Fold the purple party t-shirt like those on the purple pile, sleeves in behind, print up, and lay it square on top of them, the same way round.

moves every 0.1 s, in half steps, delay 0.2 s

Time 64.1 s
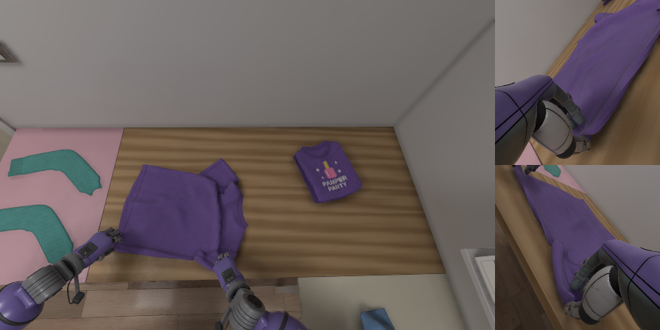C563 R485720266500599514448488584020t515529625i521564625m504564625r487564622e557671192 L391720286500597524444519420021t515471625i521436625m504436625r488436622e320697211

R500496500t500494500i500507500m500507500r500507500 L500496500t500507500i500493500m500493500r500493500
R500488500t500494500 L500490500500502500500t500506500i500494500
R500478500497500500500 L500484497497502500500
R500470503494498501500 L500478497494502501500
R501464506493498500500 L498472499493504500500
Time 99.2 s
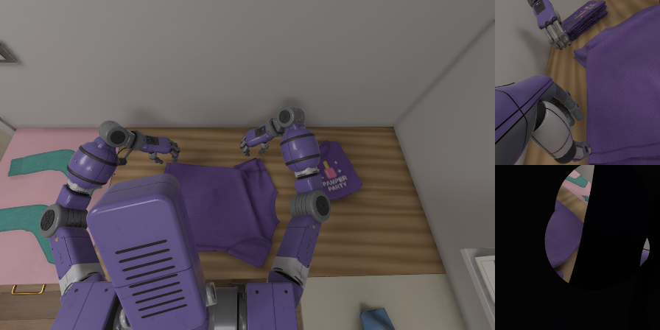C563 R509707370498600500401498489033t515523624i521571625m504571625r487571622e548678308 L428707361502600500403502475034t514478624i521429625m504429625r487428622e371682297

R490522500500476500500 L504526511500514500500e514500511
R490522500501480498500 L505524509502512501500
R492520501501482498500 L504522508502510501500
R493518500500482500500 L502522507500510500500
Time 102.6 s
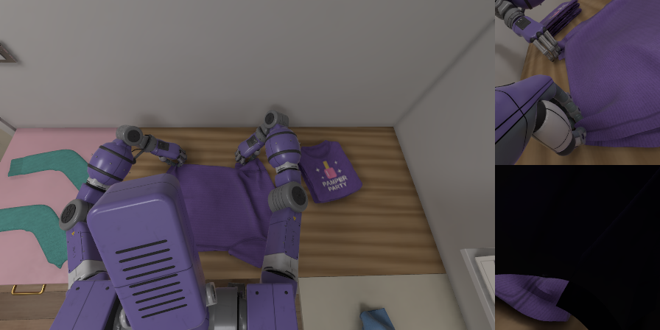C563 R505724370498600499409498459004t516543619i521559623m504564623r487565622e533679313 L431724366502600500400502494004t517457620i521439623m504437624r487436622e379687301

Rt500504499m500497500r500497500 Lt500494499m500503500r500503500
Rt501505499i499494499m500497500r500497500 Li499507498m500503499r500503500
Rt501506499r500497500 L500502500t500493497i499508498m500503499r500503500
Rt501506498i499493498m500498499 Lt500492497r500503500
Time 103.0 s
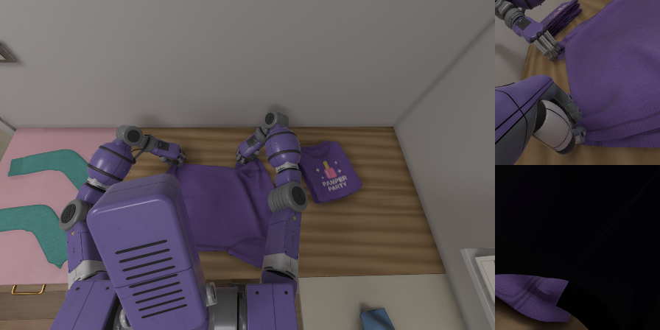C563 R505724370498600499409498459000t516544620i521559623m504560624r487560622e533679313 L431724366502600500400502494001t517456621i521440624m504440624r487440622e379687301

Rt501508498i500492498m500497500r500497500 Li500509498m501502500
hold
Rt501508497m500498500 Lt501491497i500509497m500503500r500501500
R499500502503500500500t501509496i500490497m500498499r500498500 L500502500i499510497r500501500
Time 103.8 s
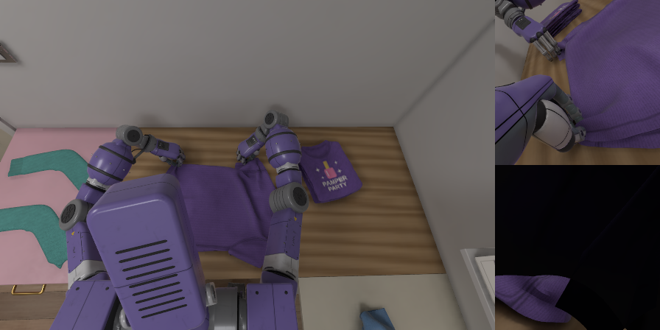C563 R505723371499600501409499460000t516545621i522558625m504555623r487555622e535679312 L431723365502600500400502494000t516456621i520441625m504445623r487445622e378687301

R492484514513508500500e522498494 L500490500i500511496m500502499
R491482515514510501500t501509496i499490496 L500490500t501489496i499512496r500501500
R489484517514510501500m500499500r500499500 L503490500m500502500r500501500
R489486517513508503500 L503490500
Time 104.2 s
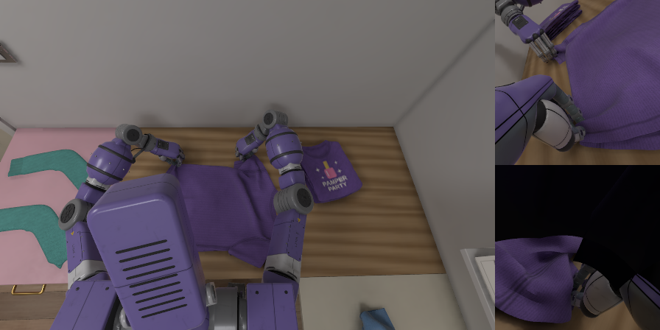C563 R503720374500599510406503466000t516545621i522558625m504554623r487554622e539680311 L431722365502600500400502494000t516455621i521441626m504446623r488446622e378686301

R488484519513508503500 L500490500t502488495r500501500
R489486517513508503500 L500490500i499513495m500502499r500501500
R491486515513506503500 L500490500
R491490511510506503500 L501492498r500501500
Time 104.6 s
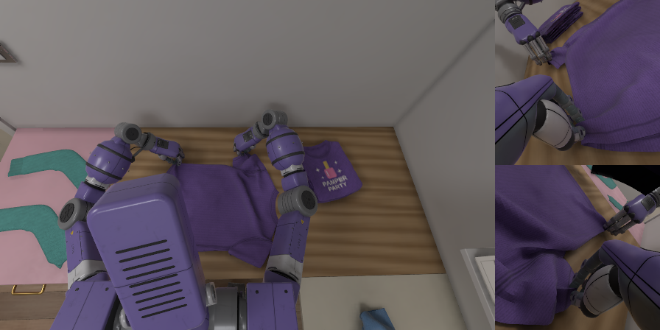C563 R501716379500598520404505473000t515545621i522558625m504553623r487553622e541680310 L431720365502600500400502494000t516455622i521441626m504447624r487447622e378686301

R493492510507506500500t502509497 L501494498
R497494508506504499500i499490497 L500496500
R498496503
Rt502510496i498489496
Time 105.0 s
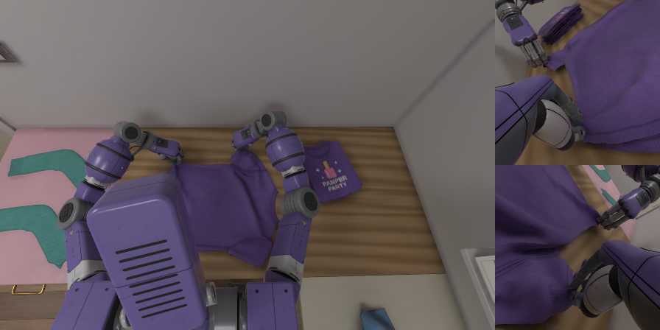C563 R499714381500596527403506477000t515546621i522558625m504553623r487553622e542681310 L431718365502600500400502494000t515455622i521441626m504448623r487448622e378685301

Ri498488496m500499500r500499500
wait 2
Rt502511496m500498500
hold
R500496497r500499500 L500498500
R499488494499502502500t502512495i500487495 L500496497
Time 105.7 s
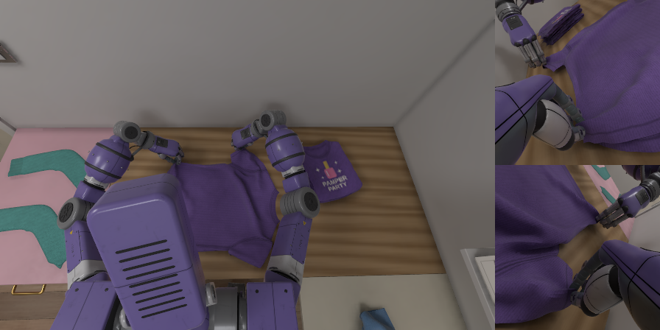C563 R499714381500596528403506478000t515546622i521558626m504553624r487552622e543681309 L431718365502600500400502494000t515455622i521441626m504448623r488448622e378685301

R500480490m501498499 L502492494502500501500
R498476486499502502500 L500490493
R501474483497504500500 L500490493
R500472480497504500500m500498499 L502488491502500501500
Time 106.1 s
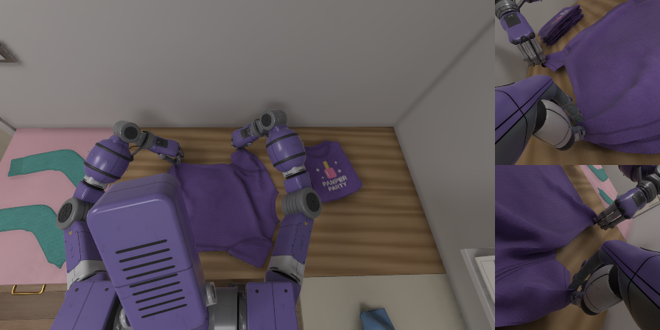C563 R499710379499596527402505479000t514546622i522558625m504553624r487551622e544680309 L431716364501600501400502494000t515455622i521441626m504448623r488448622e377685301

R500470477499504502500 L501488488
R499470474499504502500 L501486488
R499468472497504500500 L501488486502500501500
R500470470497504500500 L501488486
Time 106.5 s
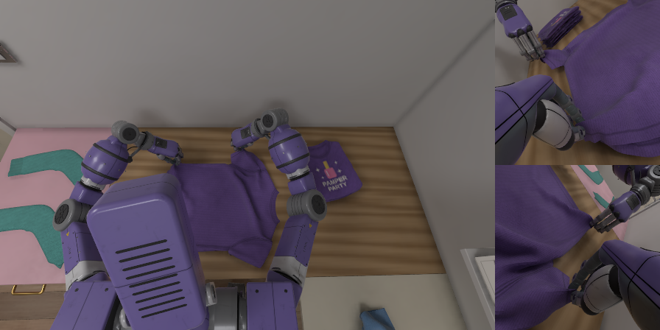C563 R499704374500597526402504482000t514546622i522558625m504553624r487551622e549680307 L431714362501600502400501493000t515455622i521441626m504448623r488448622e376684300

R500470464496506502500 L502488484502500501500
R501472463496506502500e528494486 L502486481
R500472460496506502500 L500486480503500500500
R500470454495508504500 L500488477e480490487
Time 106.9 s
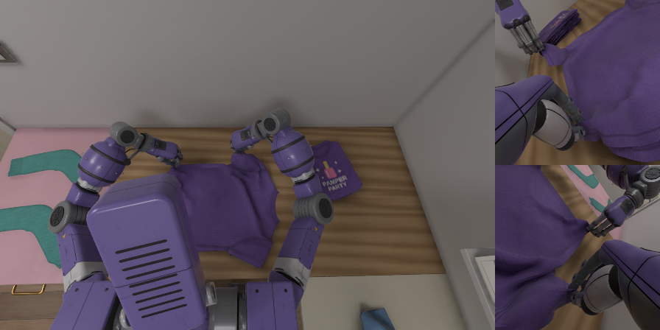C563 R499697367500597524401504486000t514546622i522558625m504553624r487551622e554679304 L432711359500600503400500493000t515455622i521441626m504448623r488448622e373684298

R501470450493508502500 L500488477e481492485
R502474448494506501500 L501488476503502500500
R502480448494506501500 L499492474
R501486446493508502500 L499494474503500500500
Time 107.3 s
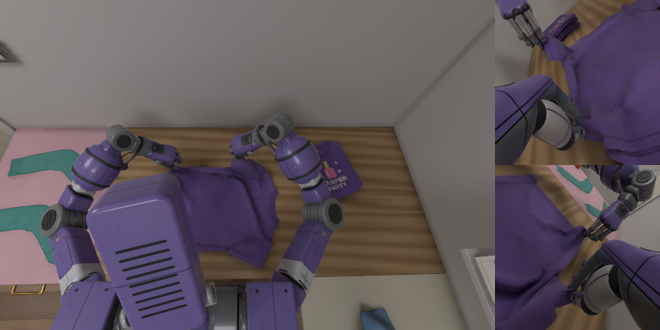C563 R499691356500598521400502491000t514546622i522557625m504553624r487551622e560679301 L432708354500600505400500494000t515455622i521441626m504448623r488448622e369683295

R501494443493508502500 L501498473
R500502444496508502500 L501502473502500501500
R500510447496508502500 L499504474503500500500
R502516448496508502500 L501506476
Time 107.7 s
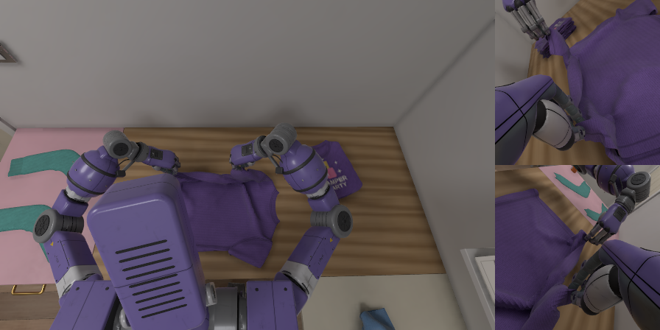C563 R499690344500598518400500498000t514546622i522557625m504553624r487551622e566680295 L432708348500600507400500494000t515455622i521441626m504448623r488448622e365683291

R502522448496508502500 L501510476
R502524448496506502500 L501512476502500501500
R501526450496506502500 L500510477503500500500
R501528456497506500500e527502465 L500510477503500500500
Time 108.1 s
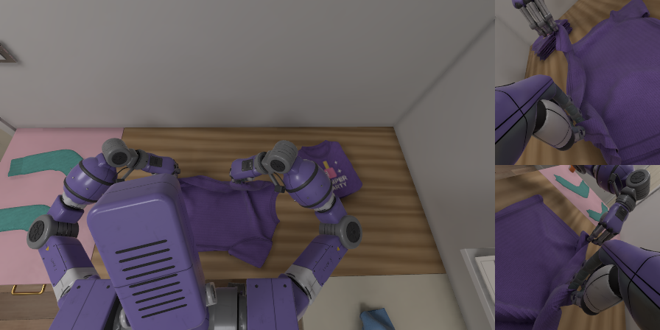C563 R499694332500599515400499503000t514546622i522557625m504553624r487551622e573683288 L432710342500600509400500494000t515455622i521441626m504448623r488448622e362685287

R500530460497506500500 L500512480
R501532463496508502500 L500516480503500500500
R500538464496508502500 L500518480
R500540467497506500500 L499516484
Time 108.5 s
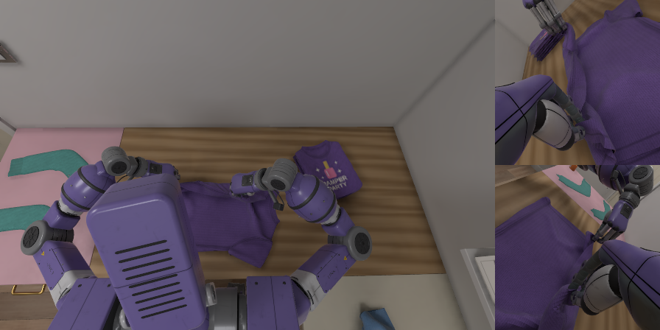C563 R499700323500599513400499509000t514546622i522557625m504553624r487551622e578684280 L432712338500599511400501494000t515455622i521441626m504448623r488448622e359686283

R502538471497504500500 L501516486502500501500
R501538473497504500500 L501516486
R500538477499504502500 L500516487
R500536480499504502500t503511495 L499514489501500498500
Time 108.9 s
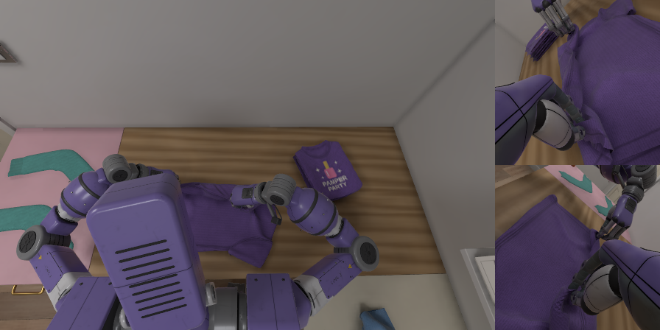C563 R499709316500599511401499513000t514546622i522557625m504553624r487551622e582686273 L432716334500599513400500494000t515455622i521441626m504448623r488448622e357687280

R501532483499504502500 L499512492503500500500
R501526486 L500512493
R500516490500502500500 L501508496
hold
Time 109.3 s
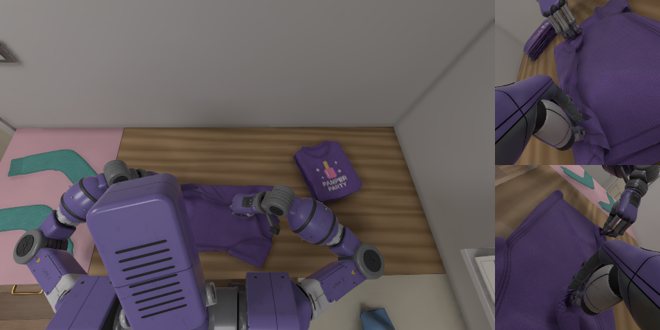C563 R499716313499599511401498516000t514546621i522557625m504553624r487551622e584687268 L432719332500599514400501494000t515455622i521441626m504448623r488448622e356688278

R500502500
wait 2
R500490507 L500496503
R501480516503500500500 L500492507503500500500
R501474521506500499500 L499490512506500499500
